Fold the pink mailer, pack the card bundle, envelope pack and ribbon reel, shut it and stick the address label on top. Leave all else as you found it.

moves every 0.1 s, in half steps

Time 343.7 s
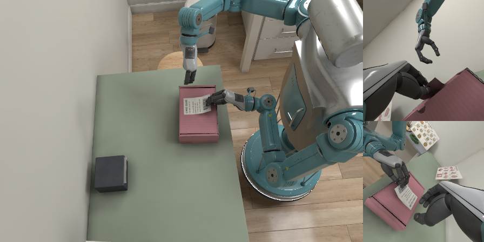C563 R501743420486599499500499400027t515526624i521568625m504568625e548717496 L521763402412547500547588500000t515459624i521449625m504449625e584775330

R500520467
R498542436
R497554423e479516454
R497556432
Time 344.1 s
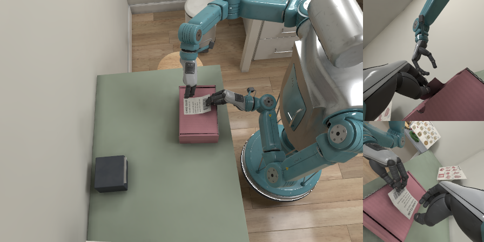C563 R501752408487599500500500400027t515526624i521568625m504568625e545720489 L521763402412547500547588500000t515459624i521449625m504449625e584775330

R497568453
R499578476
R500558492
R500530497
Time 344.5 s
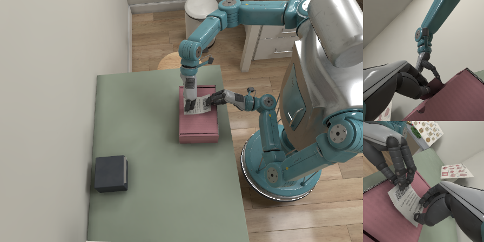C563 R501765403486599500500500400027t515526624i521568625m504568625e544727485 L521763402412547500547588500000t515459624i521449625m504449625e584775330

R500518500
R500516500
R500516503
R500512503
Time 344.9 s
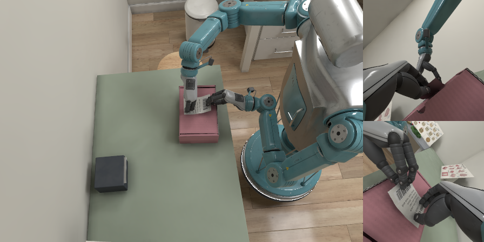C563 R501766403486599499500499400028t515525624i521567625m504568625e545728485 L521763402412547500547588500000t515460624i521449625m504449625e584775330

R500500503
R506488503i500501500
R525480501
R541482500
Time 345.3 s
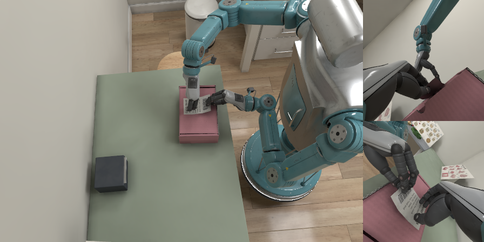C563 R504763403486599500500500400028t515525624i521568625m504568625e545727486 L521763402412547500547588500000t515460624i521449625m504449625e584775330

R533502500
R513518499
R503526500
R500528500
